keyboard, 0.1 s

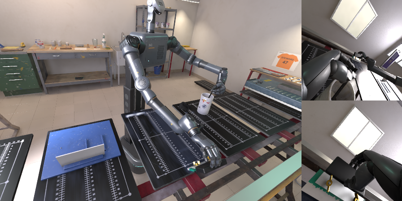R 336 566 434, 24 80 -55, 34 -60 -73, 47, tips 17 15 124, 26 78 125, 6 78 125, -15 78 121. L 517 436 965, -89 24 -39, -42 -8 90, 0, tips 17 -38 124, 24 -54 124, 6 -51 124, -14 -43 56. Base. Camera 648, 4 50 86, 100 -8 0

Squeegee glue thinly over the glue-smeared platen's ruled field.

R> x15 L> middle 0 -1 1
